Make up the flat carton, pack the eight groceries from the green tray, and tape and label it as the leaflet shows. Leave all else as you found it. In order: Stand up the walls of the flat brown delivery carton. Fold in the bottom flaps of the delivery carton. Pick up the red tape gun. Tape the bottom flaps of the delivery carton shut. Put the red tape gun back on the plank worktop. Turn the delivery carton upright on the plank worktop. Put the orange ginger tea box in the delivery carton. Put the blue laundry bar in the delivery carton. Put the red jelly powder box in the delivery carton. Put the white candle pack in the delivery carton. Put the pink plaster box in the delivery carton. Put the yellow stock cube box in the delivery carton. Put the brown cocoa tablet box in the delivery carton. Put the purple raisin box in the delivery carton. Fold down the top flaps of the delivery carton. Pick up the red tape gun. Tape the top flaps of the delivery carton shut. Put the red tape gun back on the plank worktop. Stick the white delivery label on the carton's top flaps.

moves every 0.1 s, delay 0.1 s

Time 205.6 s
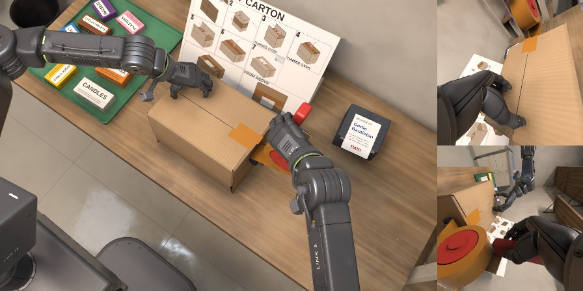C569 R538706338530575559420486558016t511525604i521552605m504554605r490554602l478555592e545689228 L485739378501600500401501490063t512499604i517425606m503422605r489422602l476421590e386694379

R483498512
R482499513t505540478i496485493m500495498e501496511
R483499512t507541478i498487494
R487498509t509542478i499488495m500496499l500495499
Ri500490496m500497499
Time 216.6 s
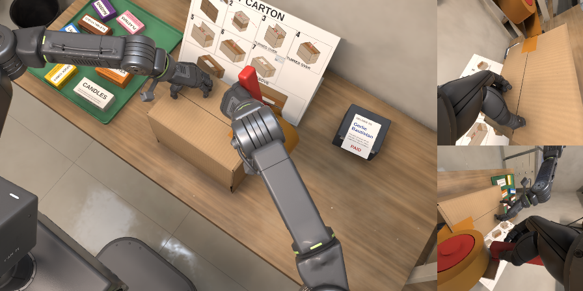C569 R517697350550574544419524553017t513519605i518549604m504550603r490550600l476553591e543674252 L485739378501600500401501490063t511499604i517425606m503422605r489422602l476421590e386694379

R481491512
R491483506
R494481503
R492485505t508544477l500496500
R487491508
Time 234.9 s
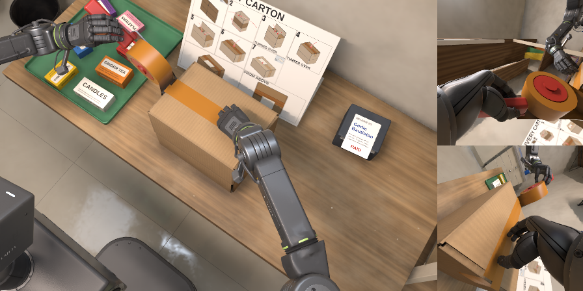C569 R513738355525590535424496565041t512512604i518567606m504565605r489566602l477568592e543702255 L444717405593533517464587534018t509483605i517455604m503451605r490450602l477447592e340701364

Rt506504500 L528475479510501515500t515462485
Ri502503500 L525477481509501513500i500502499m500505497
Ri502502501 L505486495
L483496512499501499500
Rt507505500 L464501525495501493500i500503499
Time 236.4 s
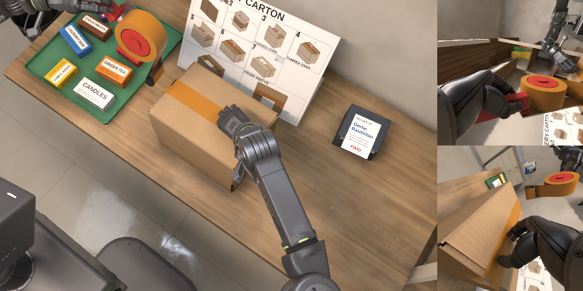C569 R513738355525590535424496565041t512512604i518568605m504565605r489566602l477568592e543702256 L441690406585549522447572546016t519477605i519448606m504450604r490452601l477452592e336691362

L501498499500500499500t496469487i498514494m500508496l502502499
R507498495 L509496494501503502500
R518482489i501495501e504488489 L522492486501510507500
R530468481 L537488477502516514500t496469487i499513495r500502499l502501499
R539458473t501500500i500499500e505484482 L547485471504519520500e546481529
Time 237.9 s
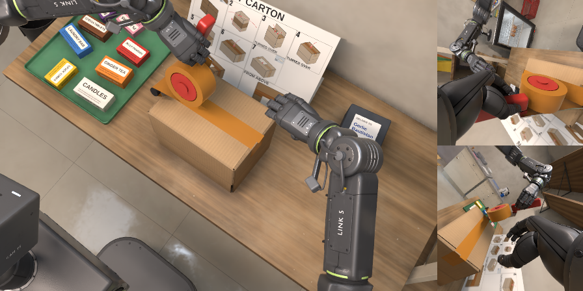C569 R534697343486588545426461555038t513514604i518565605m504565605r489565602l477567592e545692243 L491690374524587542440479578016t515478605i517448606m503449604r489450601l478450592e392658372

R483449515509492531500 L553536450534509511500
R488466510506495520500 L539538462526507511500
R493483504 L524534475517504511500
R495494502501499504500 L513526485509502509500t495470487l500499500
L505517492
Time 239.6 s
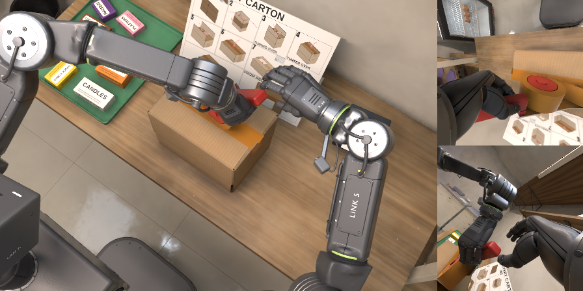C569 R528681347455574550440433544038t513514604i518565605m504564605r489565602l477567592e544693253 L510706358513567573456438565016t513477604i516448606m503449604r490449602l477449591e424651356

hold
R497499500
hold
hold
R496510502499506502500 Lt494471487
R493519504497512503500
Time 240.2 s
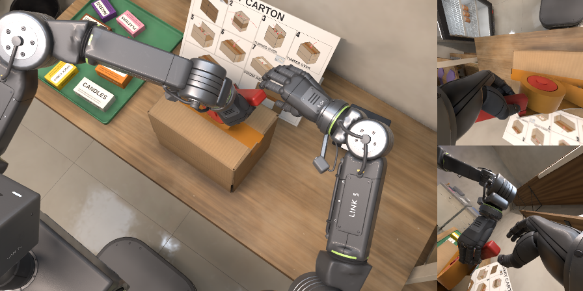C569 R528681348455574550440433544038t513514604i518565605m504564605r489565602l477567592e544693253 L509707358513567573456438565016t513477604i516448606m503449604r490449602l477449591e424651356

R490523506497512503500
R489520506 L498499499t497478492i501511496m501508497r500502499
R488516507500503501500 Lt498492498i500504499m500503499r500501500
R489514507 Lt500501500i500499500m500499500r500499500l500499500
R491509506 Lt500501500
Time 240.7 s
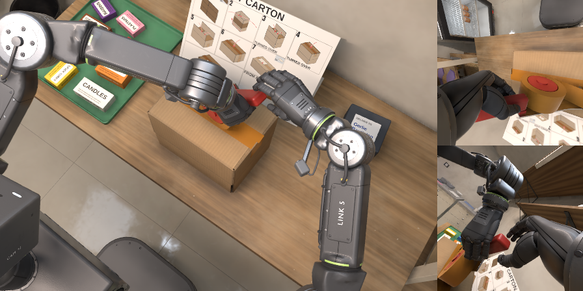C569 R525689350458574553447433552038t513514604i518565605m504564605r489565602l477567592e545697249 L509707358513567573456438565018t513478605i517448606m503448605r490449602l477449591e424651356

Lt500501500i500498500m500498500r500498500l500497500
Lt499502500i500498500m500498500r500497500l500497500
Lt499504499i500494499m500494500r500493500l499495500
Lt499509499i500489499m500489500r500488500l500489500
Li501489500m500489501r500488500l499485501
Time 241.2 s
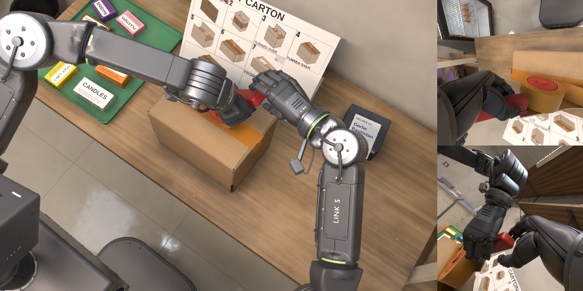C569 R524691352458574553447433552038t513514604i518565605m504564605r489565602l477567592e544698249 L509706358513567573456438565026t513482604i517442606m503444605r490444602l477444591e424651356

Li501493500l499485500
L496499498t500502500m500496500r500496500l501489499
L485499486l501499499
L472498473l501503500
L459497467
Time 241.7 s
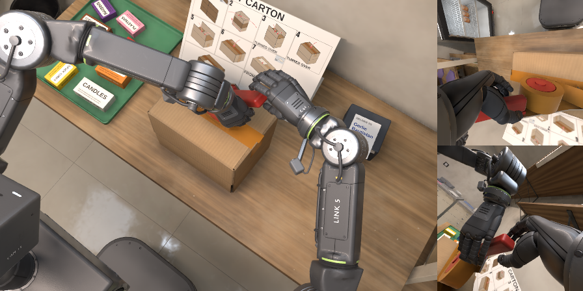C569 R524691352458574553447433552038t513514604i518565605m504564605r489565602l477567592e544698249 L508706356513567573456438565043t512489604i518434605m503434605r490433602l477428591e423650356

L450497471e468478503
L441498489
L436499507
L432499521
L431499528
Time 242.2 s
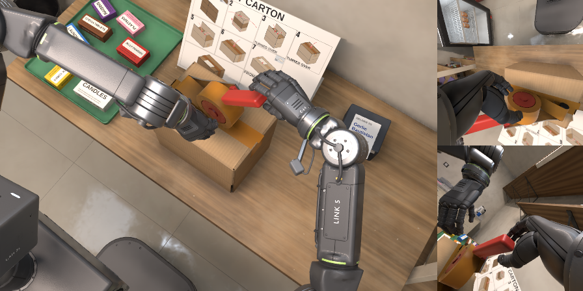C569 R524690351458574553447433552038t513514604i518565605m504564605r489565602l477567592e544698249 L487706350514567573456438565043t512489604i518434605m503433605r490433602l477431591e408643359

L431499529
L434500527e431512512
L452500519
L472500511
hold
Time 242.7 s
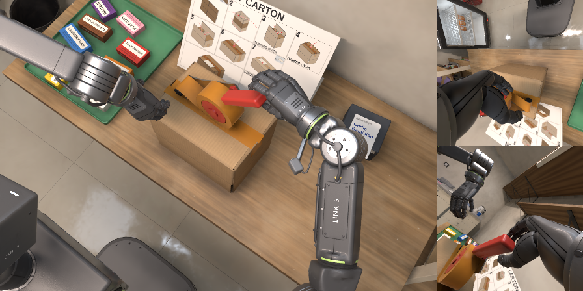C569 R523690352458574553447433552038t513514604i518565605m504564605r489565602l477567592e544698249 L463705361514567573456438565043t512489604i518434605m503433605r490433602l477431591e381646365

hold
hold
R499500499
hold
hold
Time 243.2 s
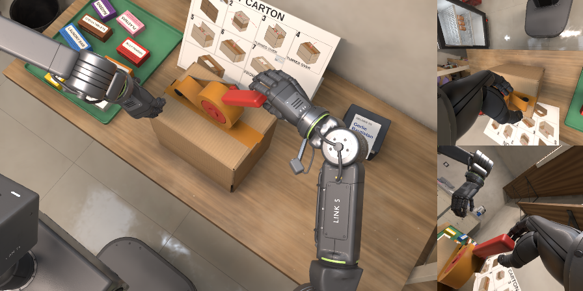C569 R524691352458574553447433552038t513514604i518565605m504564605r489565602l477567592e544698249 L462706361513567573456438565043t512489604i518434605m503433605r490433602l477431591e379646366

hold
R500500499
hold
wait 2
R490507499509503491500
R481515501519507483500
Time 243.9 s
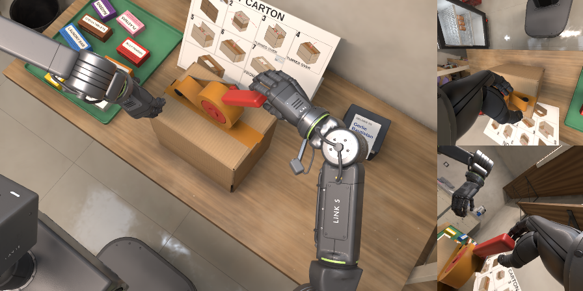C569 R524691352458574553447433552038t513514604i518565605m504564605r489565602l477567592e544698249 L462706361513567573456438565043t512489604i518434605m503433605r490433602l477431591e379646366

R474524503527513477500
R471529506530517477500
R470532508526518481500
R471531510521516486500
R475526509513510492500
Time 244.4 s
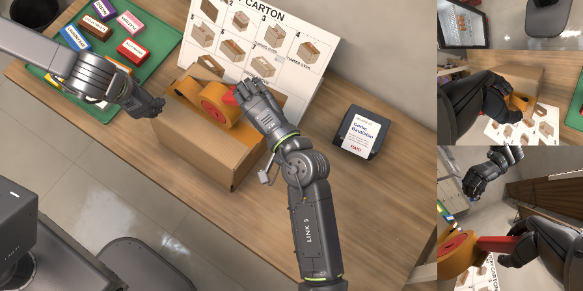C569 R516700355488561578437434541038t513514604i518565605m504564605r489565602l477567592e544704241 L462705361513567573456438565043t512489604i518434605m503433605r490433602l477431591e379646366

R480520508507505496500t500503500i500498500m500498500r500497500l500499500
R486513506t500505500i500496500m500496500r500495500
Ri500501500m500496500
R495503501500500500500t500504500m500496500r500495500
Rt500504500m500501500r500495500
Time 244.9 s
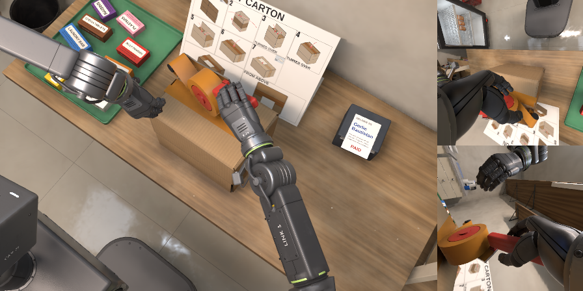C569 R510707358499552586436434539033t513518604i517565605m504562605r490561602l477566592e544704240 L462705361513567573456438565043t512489604i518434605m503433605r490433602l477431591e379646366

Rr500495500
Rt499504500r500495500
R499501501t499504500r500501500
Rt500504500r500501500
Rt500504500
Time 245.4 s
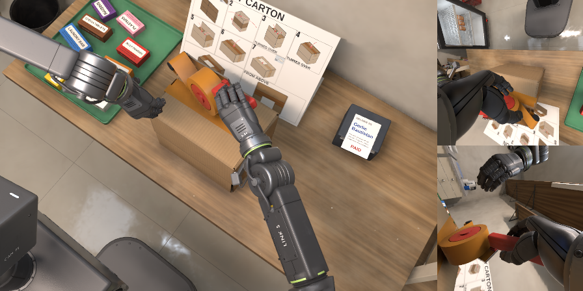C569 R510707358499551586436434539028t512523604i518566605m504563605r489557602l477566592e544704241 L462705361513567573456438565043t512489604i518434605m503433605r490433602l477431591e379646366

Rt500503500i500500501
Rt500504500i500500501
Ri500499500
Rt500504500i500499499
Rt500503500
Rt500503500
Rt500503500
Rt500504500
Rt500505498i500497500m500498500r500502500l500499500
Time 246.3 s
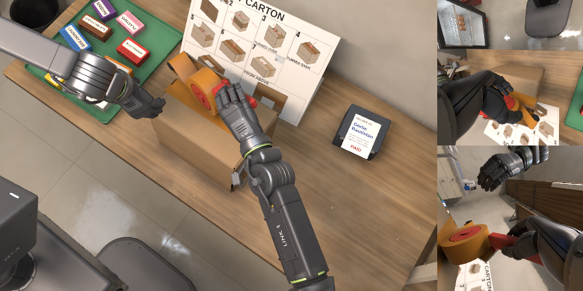C569 R510707358499551586436434539021t513531605i518567605m504563605r489558602l477566592e544705241 L462705361513567573456438565043t512489604i518434605m503433605r490433602l477431591e379646366

Rt502515493i500491499m500495499
Rt503525487i500485498m500492498l500498500
Rt503525486i500484497r500498499l500498500
R498499500t502524487i500484497m500492497r500496499l501498500
R498493500t502524488l501498500
R498485500m500492498l500498500
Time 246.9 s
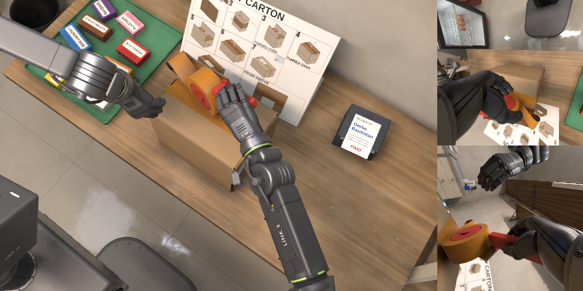C569 R510707358499552586436434539017t514534603i518566605m503562605r489558602l477563592e544704241 L462705361513567573456438565043t512489604i518434605m503433605r490433602l477431591e379646366

R498479499r501500500l500498500
R501476499501500501500
R513483499501503507500t501526486i499488497m500494498l500498500
R528491501502506513500r500497499
R540500501503509519500
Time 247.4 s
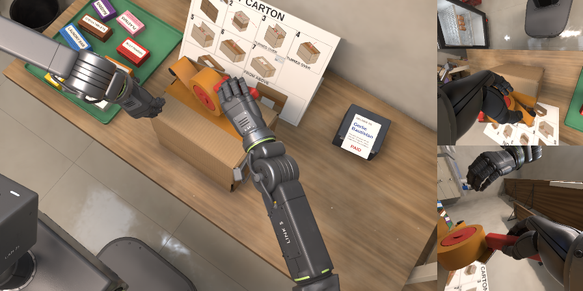C569 R512701358499552585439432541016t514533604i518563605m503561605r490559602l477561592e545700241 L462705362513567573456438565043t512489604i518434605m503433605r490433602l477431591e379646366

R547506500505512522500
R550510498508514525500
R551513496510517526500
R549515495512520527500
R546517493513522528500i499489498l501501500
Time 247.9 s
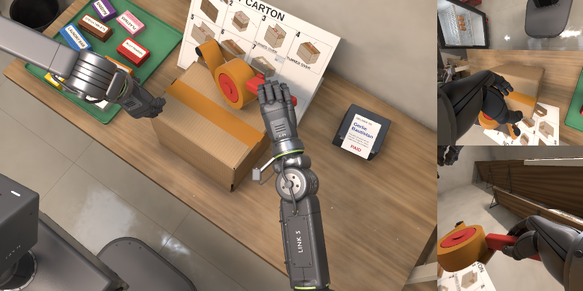C569 R530704358498545589469415542016t513532604i518562605m503560605r490558602l476560592e541716237 L462706362513567573456438565043t512489604i518434605m503433605r490433602l477431591e379646366

R543519491513524528500
R541521489513525528500
R538523486513526527500l501499500e462551501
R536525482513527527500l500499500e460548502
R533527478512528526500e458544502
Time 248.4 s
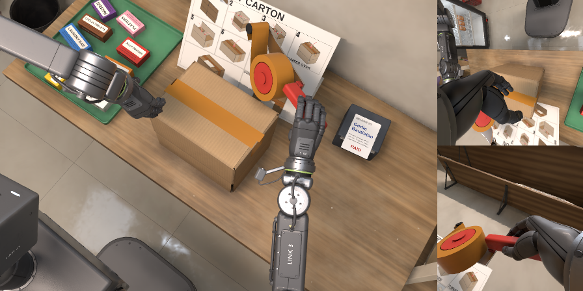C569 R548712355514532594515406530017t512531604i518562605m503560605r490558602l477561592e530736236 L462705362513567573456438565043t512489604i518434605m503433605r490433602l477431591e379646366

R531528474512528526500e457541503
R529530471511528525500e457537504
R528533467511528525500i500491498e457534504
R527536463510529526500t504528486e458529503
R526538460509529526500e460525503
